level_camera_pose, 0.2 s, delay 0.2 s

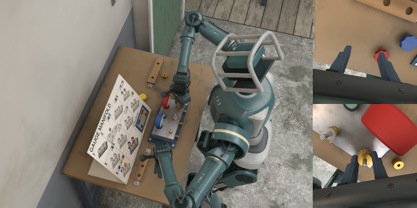R 93 1711 1079, 0 100 0, -57 0 82, 27. L 3 1722 731, 0 100 0, 22 0 98, 56. Base. Camera 1784, -1 85 53, 100 1 0
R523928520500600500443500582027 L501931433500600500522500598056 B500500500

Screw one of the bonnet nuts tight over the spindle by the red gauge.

R523928520500600499530501596000
